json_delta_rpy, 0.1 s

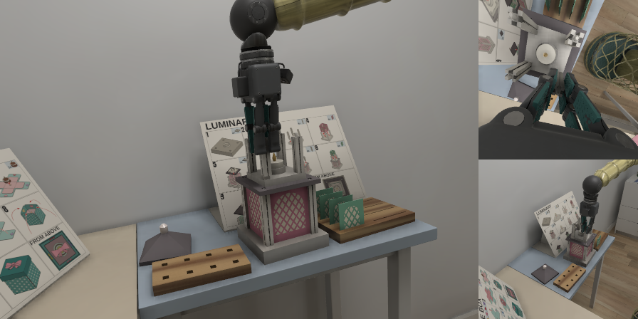R 613 100 232, 1 1 -100, -100 0 -1, 15. Camera 30 365 335, 92 -33 -20, -36 -93 -10

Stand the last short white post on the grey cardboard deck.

{"arm": {"position": {"x": -0.5, "y": -0.2, "z": -3.8}, "grip": 0.07}}
